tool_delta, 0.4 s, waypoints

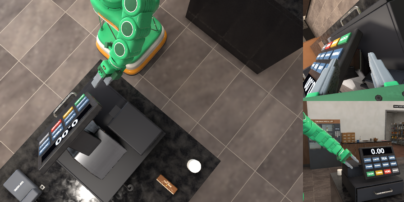R -208 1073 230, -57 69 -46, 62 72 31, 56. Camera 1346, 0 99 14, 100 0 0

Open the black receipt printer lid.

R413546475516484469500
